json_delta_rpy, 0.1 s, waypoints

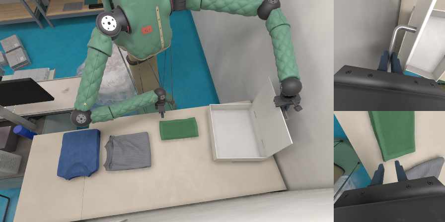R 485 -173 134, 25 -12 -96, 85 -45 28, 30. L 980 364 414, 27 23 -93, -52 -78 -35, 10. Base. Camera 1005 -440 1313, -40 23 -89, 56 83 -3

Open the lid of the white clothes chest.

{"right": {"position": {"x": 0.2, "y": -0.7, "z": -0.2}, "rotation": {"roll": 0.1, "pitch": 0.0, "yaw": 0.0}}, "left": {"position": {"x": -0.1, "y": 0.4, "z": 1.1}, "rotation": {"roll": -0.4, "pitch": 0.0, "yaw": 0.7}, "grip": 0.07}, "base": {"forward": 0.0, "left": 0.2, "turn_left": 0.0}}
